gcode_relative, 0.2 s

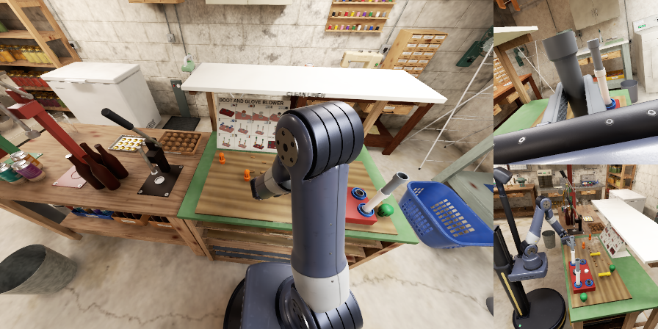R 402 -66 259, 25 -96 8, -97 -26 0, 25. Base. Camera 20 163 703, 68 8 -73, 11 -99 0

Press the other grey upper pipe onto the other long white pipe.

G91 G1 X0.3 Y0.4 Z-1.2 A0.0 B0.0 C0.0 S1.4
